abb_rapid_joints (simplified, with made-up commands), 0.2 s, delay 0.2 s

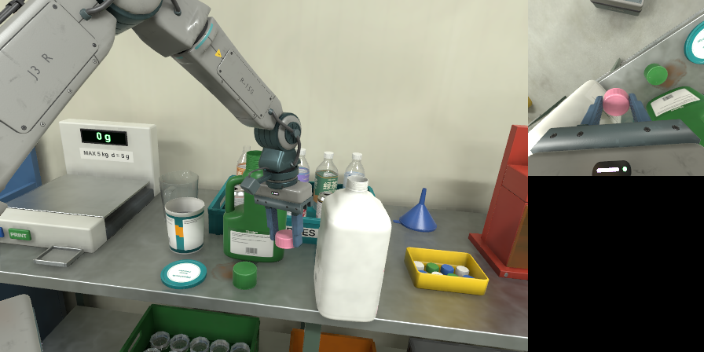R joints -33 44 -23 92 14 43 -9, 613 153 160, 9 -8 -99, -27 96 -10, 47. Torso joints 608. Camera 176 -332 527, 57 75 -34, 80 -60 4
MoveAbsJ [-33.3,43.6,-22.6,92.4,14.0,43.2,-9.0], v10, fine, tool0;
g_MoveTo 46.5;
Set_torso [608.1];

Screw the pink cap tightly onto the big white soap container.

MoveAbsJ [-29.2,36.7,-15.6,94.1,2.7,46.0,-43.8], v150, fine, tool0;
g_MoveTo 36.5;
